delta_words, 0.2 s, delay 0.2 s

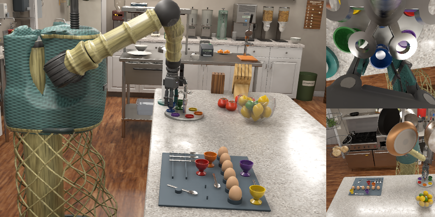R 68 596 2191, -1 100 0, -45 0 -89, 48. Base. Camera 665, 1 28 96, 100 -4 0

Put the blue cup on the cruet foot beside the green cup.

R right 0 tipaway 0 open 15 B500500500
